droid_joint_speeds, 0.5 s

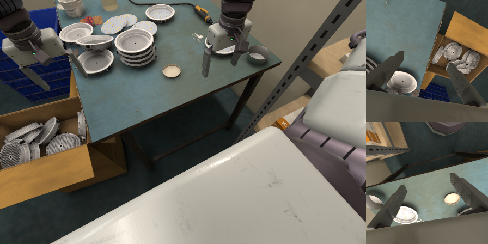R joints -33 135 30 120 -60 25 151, 426 -335 157, 0 0 -100, 0 100 0, 104. L joints 117 10 -124 70 -72 35 147, 603 127 158, 0 0 -100, 0 100 0, 104. Torso joints 600. Camera 114 -32 533, 43 -23 -87, -46 -89 0

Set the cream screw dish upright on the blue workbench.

[0.01, 0.00, 0.01, 0.00, -0.02, 0.01, -0.01, 0.00, 0.01, -0.01, -0.01, -0.01, 0.00, 0.01, -0.01, 0.00, -0.041]
